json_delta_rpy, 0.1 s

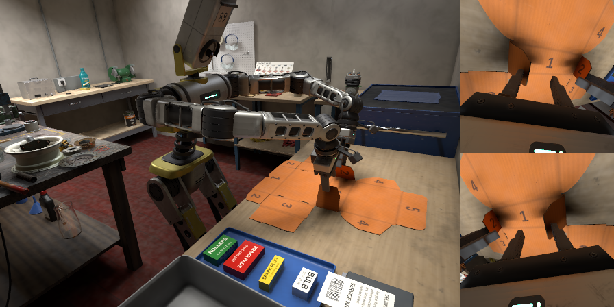R 546 5 78, 1 36 -93, -2 -93 -36, 55. L 548 145 78, 0 -36 -93, -1 -93 36, 55. Base. Camera 743 -816 508, -53 76 -37, 83 55 -6

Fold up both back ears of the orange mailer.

{"right": {"position": {"x": 0.3, "y": 4.9, "z": -13.7}, "rotation": {"roll": -1.0, "pitch": 0.0, "yaw": 0.0}, "grip": 0.52}, "left": {"position": {"x": -0.9, "y": -4.8, "z": -13.3}, "rotation": {"roll": 1.2, "pitch": -0.5, "yaw": 0.0}, "grip": 0.52}}
